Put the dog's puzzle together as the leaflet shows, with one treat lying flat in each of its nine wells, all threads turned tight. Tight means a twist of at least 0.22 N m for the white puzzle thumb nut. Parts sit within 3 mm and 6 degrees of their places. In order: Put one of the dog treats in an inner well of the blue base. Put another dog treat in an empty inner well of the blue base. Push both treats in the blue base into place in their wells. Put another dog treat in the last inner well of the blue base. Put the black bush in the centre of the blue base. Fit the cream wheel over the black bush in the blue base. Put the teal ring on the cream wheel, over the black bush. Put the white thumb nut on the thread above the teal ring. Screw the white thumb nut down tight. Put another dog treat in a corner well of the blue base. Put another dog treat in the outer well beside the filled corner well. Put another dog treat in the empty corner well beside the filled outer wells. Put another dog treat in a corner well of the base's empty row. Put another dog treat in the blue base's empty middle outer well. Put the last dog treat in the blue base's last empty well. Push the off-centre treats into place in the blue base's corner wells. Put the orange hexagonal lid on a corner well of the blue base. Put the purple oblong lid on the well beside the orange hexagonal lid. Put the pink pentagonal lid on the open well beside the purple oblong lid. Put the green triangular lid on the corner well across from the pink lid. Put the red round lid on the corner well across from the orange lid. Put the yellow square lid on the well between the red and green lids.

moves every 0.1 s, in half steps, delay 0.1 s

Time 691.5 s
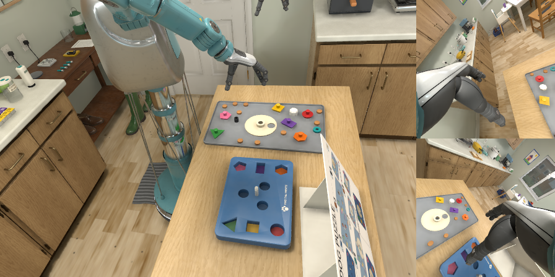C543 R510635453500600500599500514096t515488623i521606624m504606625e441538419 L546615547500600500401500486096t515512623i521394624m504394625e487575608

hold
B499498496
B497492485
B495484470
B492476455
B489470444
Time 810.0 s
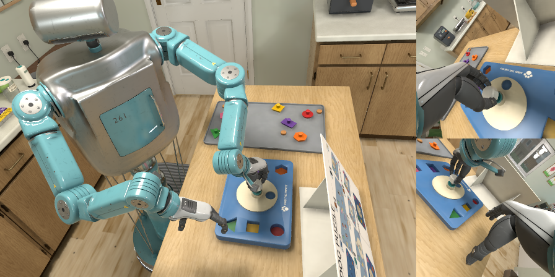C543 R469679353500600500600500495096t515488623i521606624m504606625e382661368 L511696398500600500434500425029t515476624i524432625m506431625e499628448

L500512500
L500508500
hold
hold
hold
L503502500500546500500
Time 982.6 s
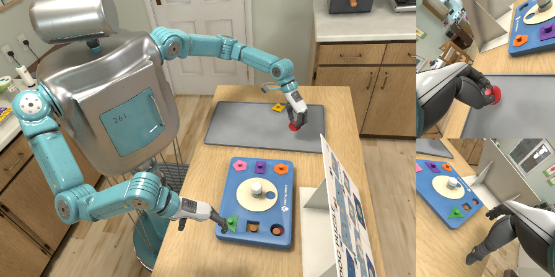C543 R469679353500600500600500495096t515488623i521606624m504606625e382661368 L557699468500600501447499585008t516467624i524443625m507446625e497645542

L449494402m499508496
L449494402
L451494401
L454496398
L457498398t500489497i498506498m500506497
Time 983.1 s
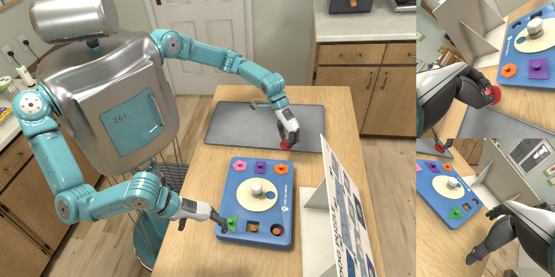C543 R469679353500600500600500495096t515488623i521606624m504606625e382661368 L544698442500600500447499585007t516467624i524444625m506446625e500654529

L458498396t500491498i498504498m500505498
L461498396
L462500394
L465500394
L466500395
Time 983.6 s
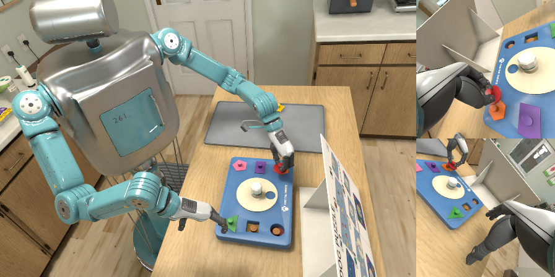C543 R469679353500600500600500495096t515488623i521606624m504606625e382661368 L534698414499600500447499585008t515467624i523443625m507446625e500663505

L469502395t500489496i499506498m499506497
L471504394t500487496
L473504390t500486495i499507498m499507496
L476506393
L478510397
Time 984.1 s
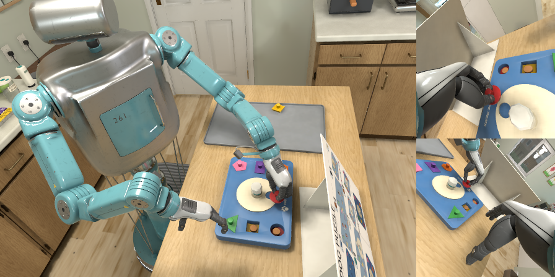C543 R469679353500600500600500495096t515488623i521606624m504606625e382661368 L526698385499600501447499585007t515467624i524443625m506446625e496663477

L482512405
L488520423
L493524445
L497518472
hold
